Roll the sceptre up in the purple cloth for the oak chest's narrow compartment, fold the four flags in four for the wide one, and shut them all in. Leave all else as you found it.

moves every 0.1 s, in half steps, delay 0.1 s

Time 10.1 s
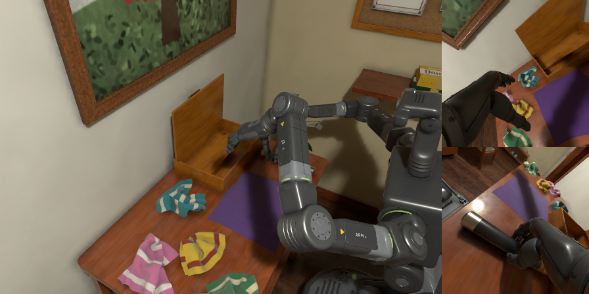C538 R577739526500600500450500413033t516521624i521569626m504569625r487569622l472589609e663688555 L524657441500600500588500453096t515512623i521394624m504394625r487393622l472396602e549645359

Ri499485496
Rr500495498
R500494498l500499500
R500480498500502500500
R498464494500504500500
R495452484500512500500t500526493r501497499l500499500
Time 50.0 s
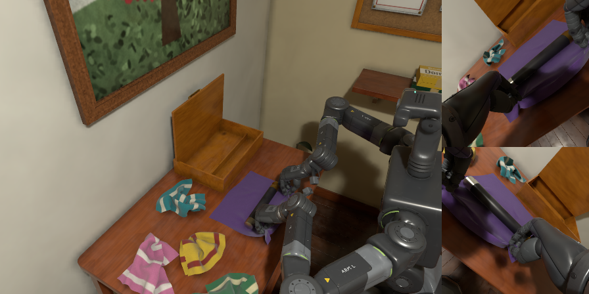C538 R568735474500600500406500534000t515539623i522552625m504552625r488548622l472550609e623680539 L543735431499600501580502440000t512451620i521455624m501447626r488453622l472451610e547683338

hold
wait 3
L504500500
hold
hold
hold
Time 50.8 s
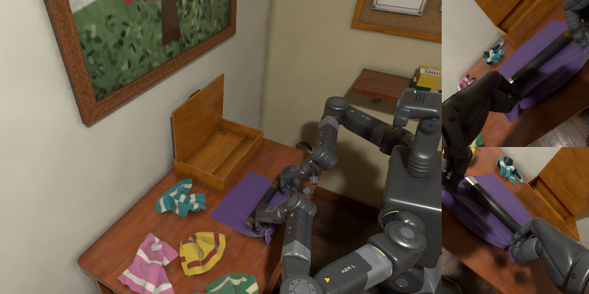C538 R568735474500600500406500534000t515539623i522552625m504552625r488547622l473549609e623680539 L543736431499600501580502440000t512451620i521455624m501447626r488453622l472451610e547683338

R500494502500500498500 L498492502
R496488504498500496500 L494488504498500498500
R490482507496500496500 L490482507496500494500
R485478509496500494500 L487480509496500494500
R485478511496500494500 L485478511496500494500
R483478511496500494500 L485478511496500494500
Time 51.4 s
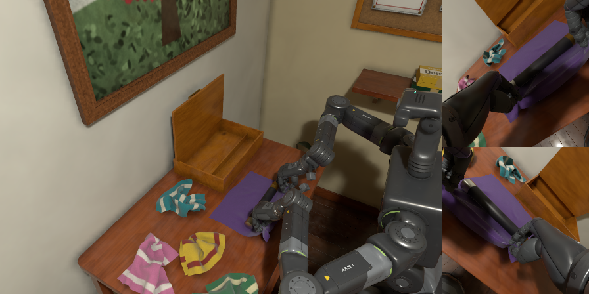C538 R566733476504600498406504534000t515539623i522552625m504552625r488547622l473549609e623679539 L541733432502600499580498440000t512451620i521455624m501447626r488453622l472451610e547681339

R483480513496500492500 L483480511496500492500
R481482511495500492500 L481482513496500492500
R479484511495500492500 L479484513495500492500
R479486515495500492500 L479488515495500492500
R479488515495500492500 L477490515495500492500
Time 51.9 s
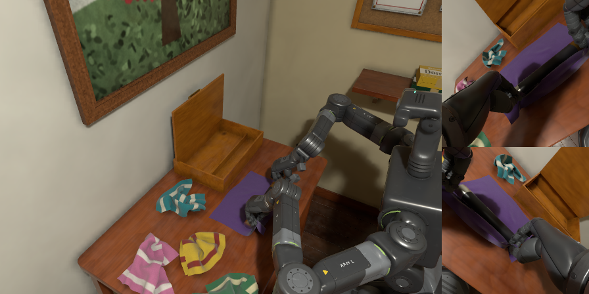C538 R561728478511599494407513534000t515539623i522552625m504552625r488547622l473549609e623677539 L536728435509599496579490440000t512450620i521455624m501447626r488453622l472451610e545679343

R477490515495500492500 L477492517495500492500e491490523
R477494515495500492500e494494494 L477494515495500492500e491490523
R477498517495500492500 L477498515496500492500e492494526
R477500517496500492500 L477500515496500492500
R477504515496500492500 L477502517495500490500
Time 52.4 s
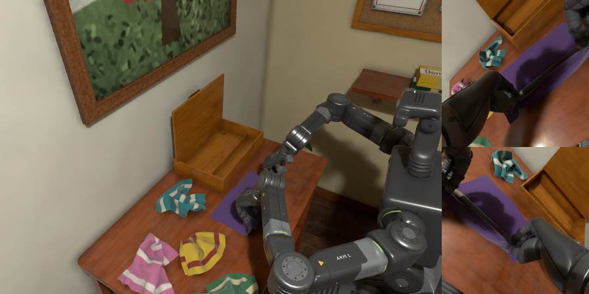C538 R555726482519597489408522532000t515539623i522552625m504552625r488547622l473549609e622676538 L529727439518598491578480441000t512450620i521455624m501447626r488453622l472451610e543677349

R477506515495500492500 L477504515495500490500
R479510515495500492500 L479506515496500492500
R479512515495502492500 L481508513496500492500
R479510513496502492500 L481508513495500492500
R485508511496500494500 L483508511
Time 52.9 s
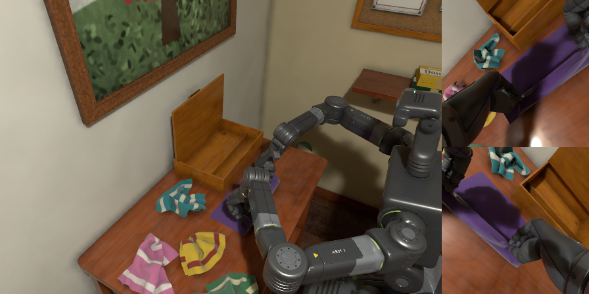C538 R548729486528595485410531532000t515539623i522552625m504552625r488547622l473549609e619678536 L523729443527595487576471442000t512450620i521455624m501447626r488453622l472451610e541677356

R489506509498500496500 L490506507498500496500
R496502504498500498500 L496502504498500498500
R500498500
hold
hold
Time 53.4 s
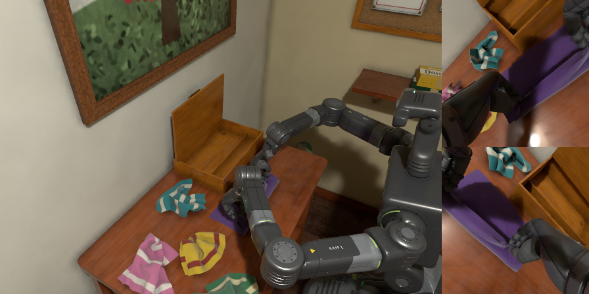C538 R546730488531593483412535531000t515539623i522552625m504552625r488547622l473549609e617679535 L521731444530594484575466442000t512450620i521455624m501447626r488453622l472451610e540678360

R500502502500500498500 L500500502500500500500
R496506504 L496504504498500498500
R492510507498500496500 L492510505498500496500
R489514509496500496500 L490514507498500494500
R489516509496500496500 L491516509498500494500
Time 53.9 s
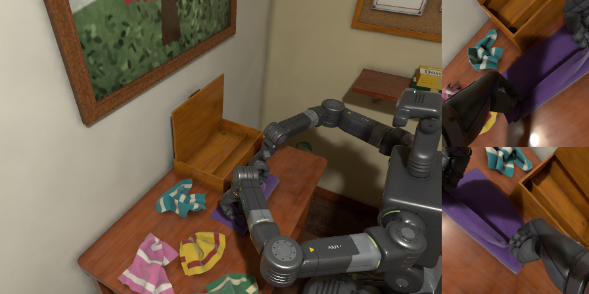C538 R544732489534592482413538531000t515539623i522552625m504552625r488547622l473549609e617680534 L519733445532593483574464443000t512450620i521455624m501447626r488453622l472451610e540679361

R490516507498500496500 L492516507496500496500
R492516505498500496500 L492518505
R494518504 L494518506498500498500
R496516504m500495498 L496516504
R498510504500500500500 L498510502
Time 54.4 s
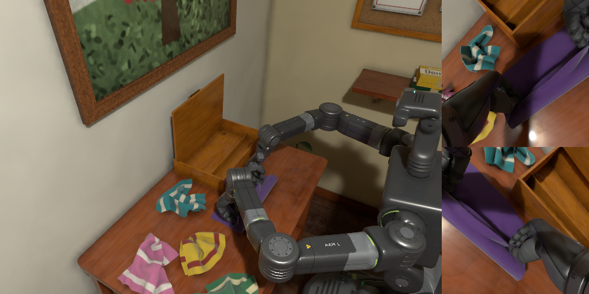C538 R541737490537591480414541530000t515539623i522552625m504552625r488547622l473549609e615683532 L517737447536591481572460444000t512450620i521455624m501447626r488453622l472451610e539681365

R500504502t503517494 L500504500
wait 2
R502498500t503518493m500494497
L502498500t508474485
Rt502515494i498490496m500496498r500502500l499502500 Lt507478488i498514493m504511494r500498500l500498500
Rt501505498i498498498m501502499r499507500l499505500 Lt505494497i500501499m503504497r499493500l499495500
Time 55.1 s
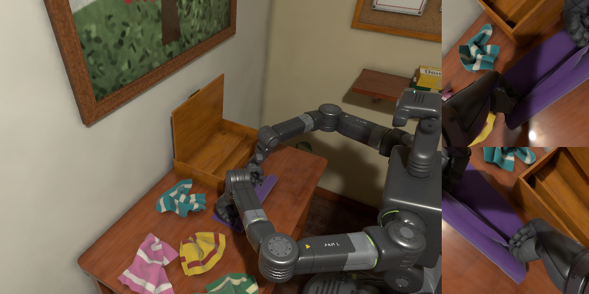C538 R541739491537591480414541530000t515540623i522553626m503552625r488547622l473549609e614684531 L516739447536592481572460444000t512450620i521455624m501447626r488453622l472451610e539682366

R502498500t500495501i499506500m501508500r500510500l499512501 Lt503512503i501488502m503494499r500488500l499490500
Rt500492502i499508500m500509501r500513501l500514501 Lt502518504i500490500m501492499r500490500l500488500
Rt501490502i500509500m500508501r500509500l501509500 Lt503521505i499486501m502492499r500492500
Rt501492501i500505500m500504500l501505499 Lt503516503i499489500r500495500l500494500
Rt501495501m500501500 Li500494501m500499500l500497500
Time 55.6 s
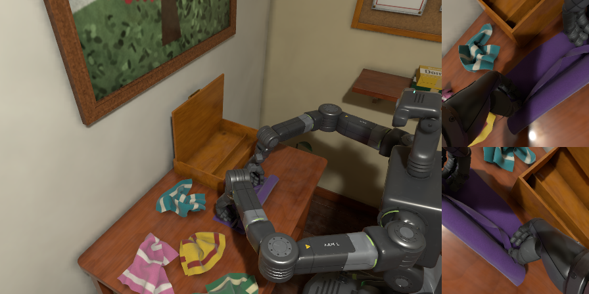C538 R541739491537591480414541530014t515533624i521561625m504562626r487561622l472563610e614684531 L516739447536592481572460443012t515467624i521441625m504438625r487440622l472438609e539682366

Rt500497500r500501500 Li500499500
hold
R500498500 L500498502
R500498502 Lt500499500i500501500
R500498502t500501500 L500498502t500498500
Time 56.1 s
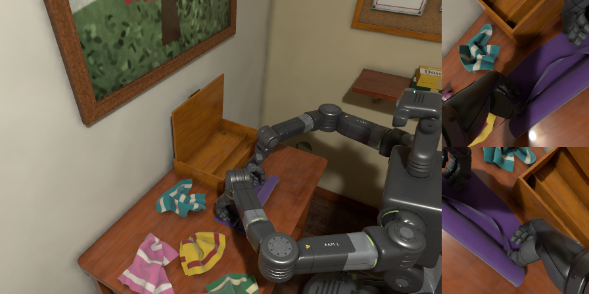C538 R540739491537591480414541530018t515529624i521562625m504562625r487562622l473564609e614684531 L516739447536592481572460443019t516472625i521438625m504438625r487438622l472436609e539682366

Rt500502500 Lt499497500
L500496500t499497500
Rt500502500
hold
hold
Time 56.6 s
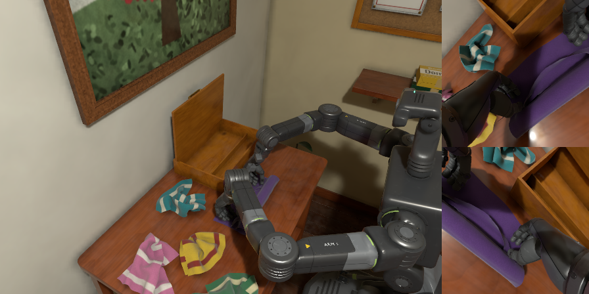C538 R540739491537591480414541530016t515532624i521562625m504562625r487562622l473564609e614684531 L515739447536592481572460443015t515468625i521439625m504438625r487438622l472436609e539682366

R498490502 L500490502
R496480504 L496480502
R496468506e492480494 L494468502
R498460508e496474496 L494460502
R502456504504500506500 L500456498504500506500
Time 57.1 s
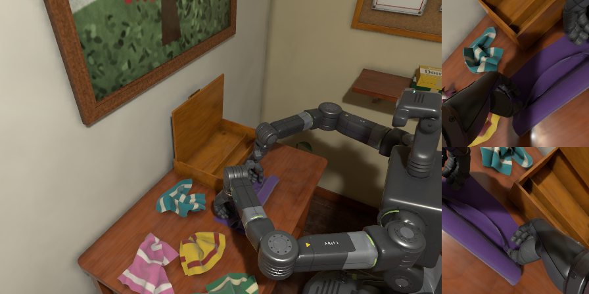C538 R539734492537591480414542530015t515532624i521562625m504562625r487562622l473564609e613682531 L514734448536592481572460443014t515468625i521439625m504438625r487438622l472436609e539681367

R510456501507500514500 L506456494507500514500
R514454499509500517500 L511456491509500517500e506474468
R514456499509500517500 L511456491509500517500e506478472
R512464497507500512500 L510464493507500512500
R510476499504500508500 L508476495504500508500
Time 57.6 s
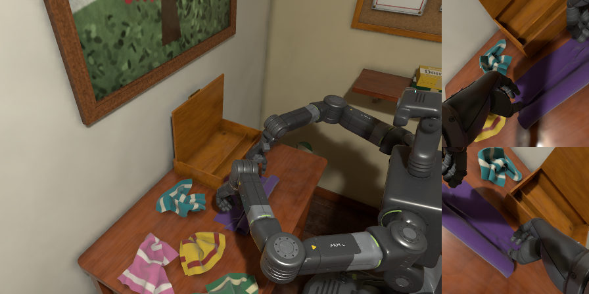C538 R541723492526596486410529532015t515532624i521562625m504562625r487562622l473564609e617676534 L515723446524596488576473441014t515468625i521439625m504438625r487438622l472436609e540675361

R506486500502500504500 L504486498502500504500
hold
hold
hold
R510498497504498508500 L508498495504502506500
R518498493505498514500 L517498491509504513500
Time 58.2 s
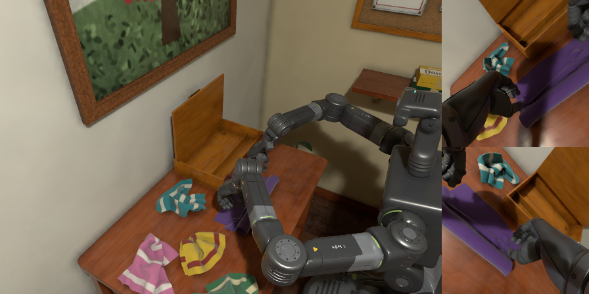C538 R541721492523596488409526533015t515532624i521562625m504562625r487562622l473564609e619674535 L515721446522597489577476441014t515468625i521439625m504438625r487438622l472436609e540674359

R529498490509496523500 L529498486515506519500
R535500486512494529500 L535498482518508525500
R539502484512494531500 L537500480520510527500
R537502486512496531500 L535502480518510525500
R537504486512496533500e529506520 L535504482518510525500
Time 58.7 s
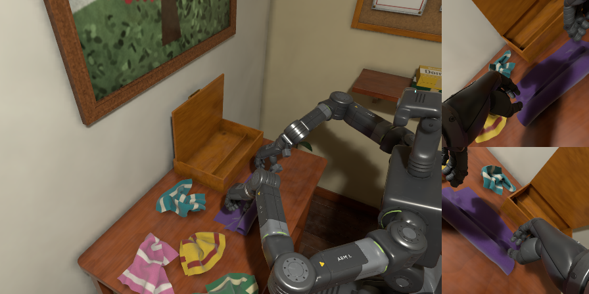C538 R548722489502600497405503530015t515532624i521562625m504562625r487562622l473564609e626675541 L521722443503600501576499435014t515468625i521439625m504438625r487438622l472436609e544677346

R537504486512494533500 L535504482520510525500
R537508486512494531500 L535508482520510525500
R539514486510494531500 L535512480522510525500
R539520486508492533500 L535520480523512523500
R537524486508490531500 L535524480523512521500
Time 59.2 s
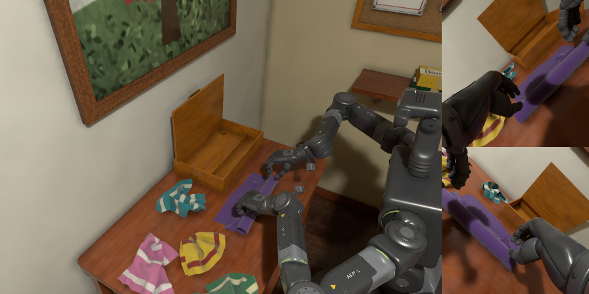C538 R556724486473596507407472524015t515532624i521562625m504562625r487562622l473564609e633679545 L529724438480596521566528431014t515468625i521439625m504438625r487438622l472436609e551684332

R531522488507492524500 L529522484519510517500
R523516491505494518500 L523516487515508511500
R512508497e506510502 L512508495
R506502498 L504502498502502502500
hold
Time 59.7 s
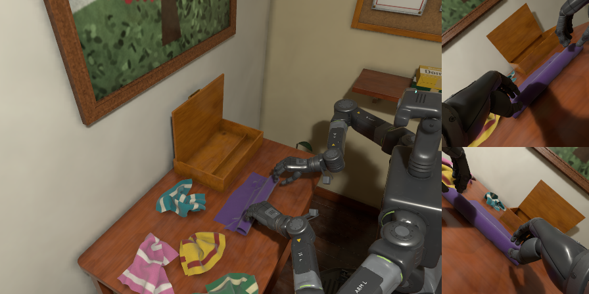C538 R562729483454588509413453517015t515532624i521562625m504562625r487562622l473564609e637688548 L535729435471588537556547432014t515468625i521439625m504438625r487438622l472436609e559689322

hold
Li500499500
Lt514494499i501486502m500495502r500499500
Lt539478491i503457498m500472506r499485503l499495500
Lt549460476i504438487m500441499r498464502l495482499
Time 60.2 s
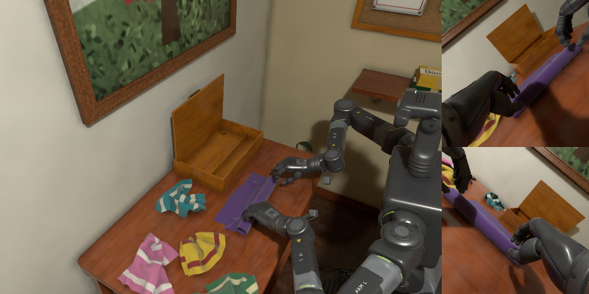C538 R562728483454589509413454517015t515532624i521562625m504562625r487562622l473564609e637688548 L535729435471588537555547431017t522466624i522431627m504436627r487437622l472436609e559689322

Lt537447462i504438474m500428485r496439490l489459490
Lt505445456i502462477m501440475r496435476l489454482
Lt491464469i501481485r498458480l492463481
Lt487483488i501491491r499483488l498482487
Lt492496499i501494494m500492492r500493493l500492492
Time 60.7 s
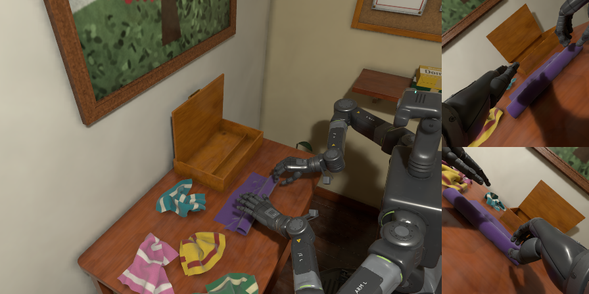C538 R562728483454589509413454517015t515532624i521562625m504562625r487562622l473564609e637688548 L535729435471588537555547431027t560398575i526361601m504353608r483361605l460383592e559689322

Ll501497496
Rt514506500i501511502m500505502r500501500 Lt500499499r500495494l500496496
Rt538522491i503539498m499528505r499514503l498504501 Lt496497497m500499499
Rt548540476i504560488m499559499r498536502l494519499 Lt498498499
Rt536552461i505566473m500572485r496562491l489540491 Lt499500500
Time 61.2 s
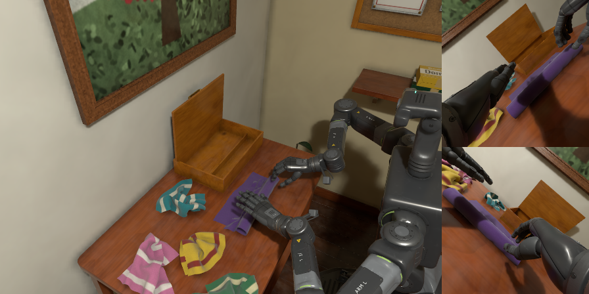C538 R562728483454589509413454517024t541543622i523585627m503578630r487570624l472567610e637688548 L535729435471588537555547431029t555395574i527356597m504346602r483356598l460377585e559689322

Rt505554455i503542476m501560475r496565476l489546482 Lt501501501l500500499
Rt495535470i501521483r498542479l492536481 Lt498500500
Rt489519483i500508491m501513490l498518487 Lt499500500
Rt494506496m500507493r500509491l501508493 Lt502500500
R502500500t495502500m500505495l501505494 Lt502500500
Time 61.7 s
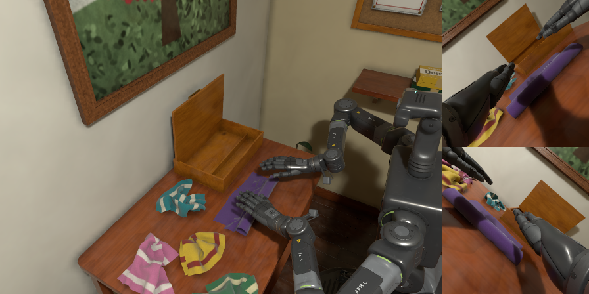C538 R562728483454589509413454517028t559603574i526642598m504649606r483639604l460618590e637688548 L535729435471588537555547431029t554396574i527356597m504346602r483356598l460377585e559689322

R498506496 L504506502500502500500l500500501e498496502
R497514490t499500501 L504514504500506500500t500500499
R493522484 L502522508500510500500t501500500
R491528479500500502500 L499530510500512500500t500501500
R489534477 L499532512500514500500t500500501l500500499
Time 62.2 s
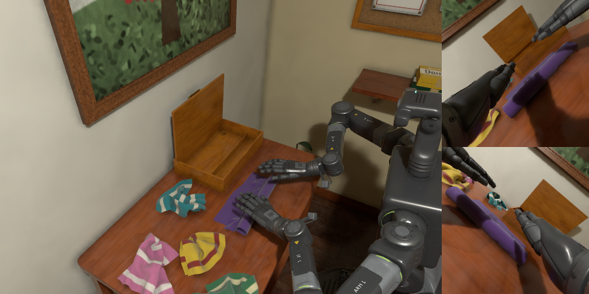C538 R560732481454589509413454517030t556604575i526643597m504654602r483645597l460623585e634690546 L535733436473588538552547428030t556396574i527356597m504346602r483356598l460377585e558690322

R489534477e475524482 L501532510500514500500l500500499
R489534479e475520482 L504532508500512500500
R493536482 L504536508502512500500
R495538486 L502538508
R496538492 L502538506l500500501
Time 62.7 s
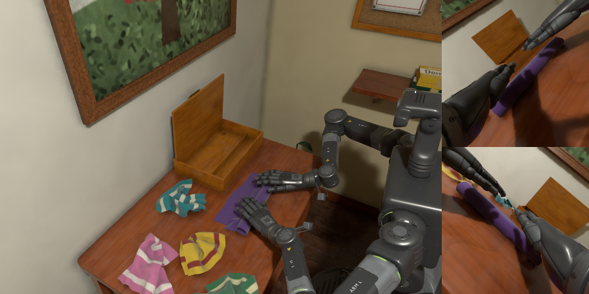C538 R557742475454588509413453517030t556604575i526643597m504654602r483645597l460623585e628697541 L535742439477588541543547423030t556396575i527356597m504346602r483356598l460377584e558693323

R500532496 L504532504
R502522498 L504524502
R502510500 L504510502
hold
hold
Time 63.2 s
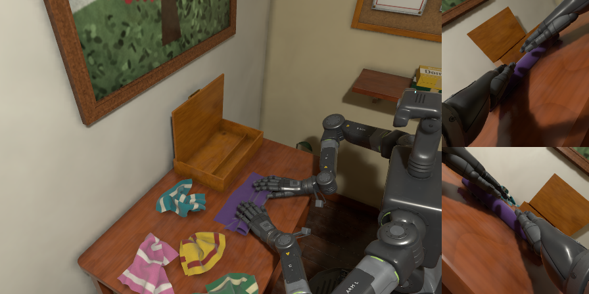C538 R557749474454588509413453517030t556604575i526643597m504654602r483645597l460623585e627702539 L535749440477588542543547423030t556396575i527356597m504346602r483356598l460377585e558698325

L502498500
hold
R502502500 L502502500
R502504500 L502504500
R502504500e498496500
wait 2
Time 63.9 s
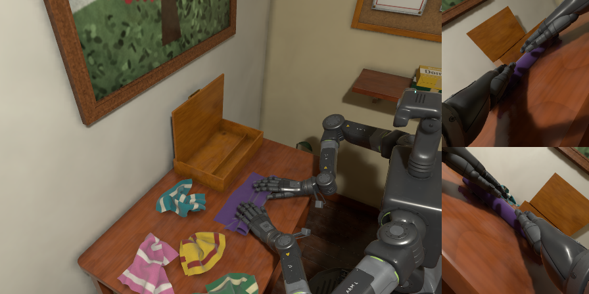C538 R557750474454588509413453517030t556604575i526643597m504654602r483645597l460623585e627703539 L535750440477588542543547423030t556396575i527356597m504346602r483356598l460377585e558698325

hold
R502500500 L502500500
R502502500 L502502500
L502502502
hold
hold
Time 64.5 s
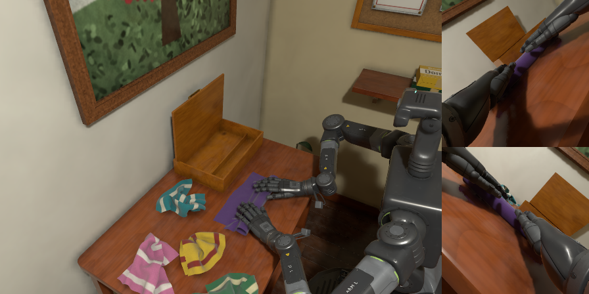C538 R557750474454588509413453517030t556604575i526643597m504654602r483645597l460623585e627703539 L535750440477588542543547423030t556396575i527356597m504346602r483356598l460377585e558698325

hold
R502500502 L502500500
R502502502 L502502500
hold
R502500500
hold
L502498500
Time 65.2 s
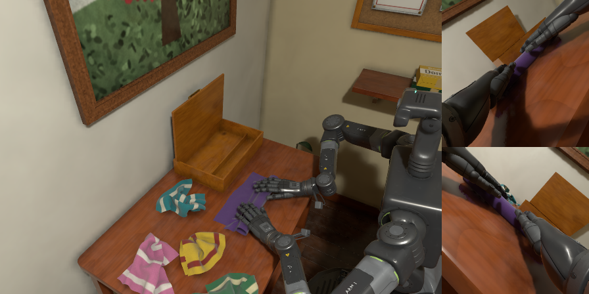C538 R557751474454588509413453517030t556604575i526643597m504654602r483645597l460623585e627703539 L535751440477588542543547423030t556396575i527356597m504346602r483356598l460377585e558699325

hold
R502500500 L502500500
R502502500 L502502500
hold
hold
Li500501501
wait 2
R502500500 L502500500i500501501
R502502500 L502502500
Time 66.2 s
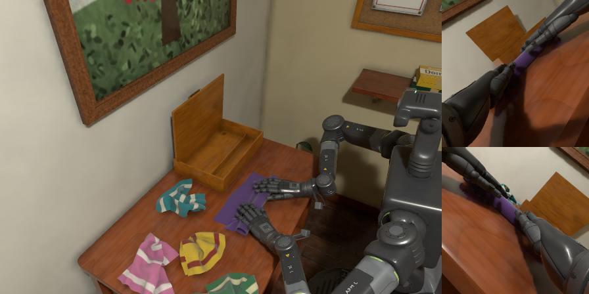C538 R557752474454588509413453517030t556604575i526643597m504654602r483645597l460623585e627703539 L535752440477588542543547423030t556396575i527356596m504346602r483356598l460377585e558699325

L502502500
Li500502502
Ri501500501
Li500502503
hold
L502500500i500503504
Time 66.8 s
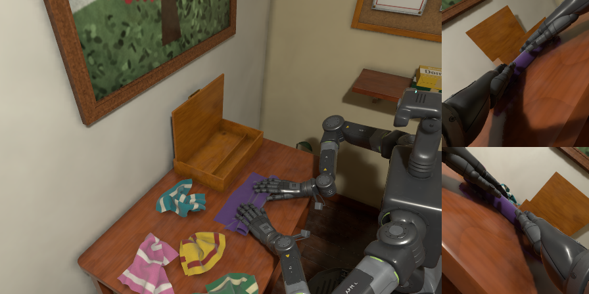C538 R557752474454588509413453517031t556604575i527645595m504654602r483645597l460623585e627704539 L535752440477588542543548423030t556396575i527356595m504346602r483356598l460377585e558699325

Ri500498503
R504500500 L504500500
R508500498i500497504 L508502496i499504504
R512500495i500498502 L512502493
R517502491i500498503 L517500491i500504505
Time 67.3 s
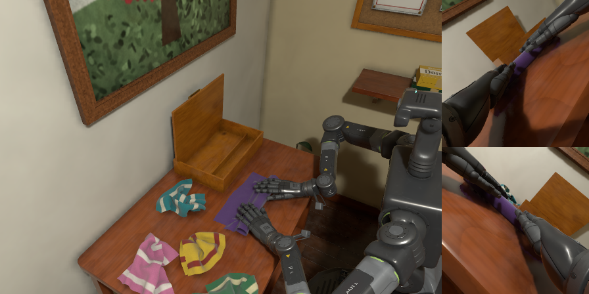C538 R557752474453588509414452517031t556604575i527645595m504654602r483645597l460623585e628704539 L536752440477588542543548424030t556396575i527355595m504346602r483356598l460377585e558700325

R521506489 L519502491
R521504491i501499501 L519502491
R521504489i501497503l500499502e494502498 L521502489498502500500i501506507l501502502
R521502489 L521502489i501504504l500501500e502490492
R521502487i500495505l500497504 L521502489i501505506
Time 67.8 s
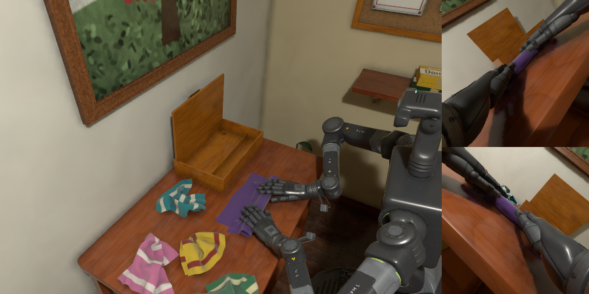C538 R561752472453588509414452517031t556604575i527646594m504654602r483645597l460625582e627706538 L540752437477588542543548424031t556396575i526355595m504346602r483356598l460377586e560699322

R521502489l500497504 L521500489l500499498
R521502489 L523502489i501505506l500499499
R521504489i500495506l500497504 L521502489i501506506
R523508487l500496505 L521504489
R521506489 L519504489i501506506
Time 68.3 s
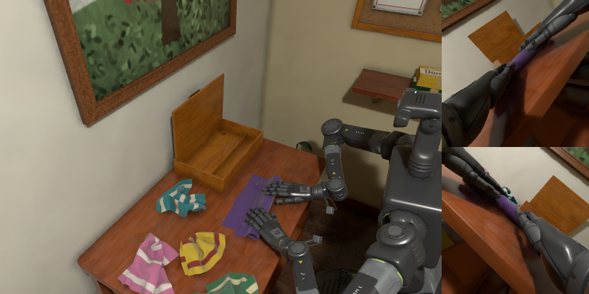C538 R566751469453588509414452517031t556604575i526646594m504654601r483646596l460625583e626708537 L545752434477587543542549424031t556396575i527355595m504346602r483356598l460377585e562698320

R517504491i500497504l501497503 L514502493
R514504493i500496505 L512502493
Ri500497504 L510506495i500503504
Li500500501
R502502502l500498502 Li500498499
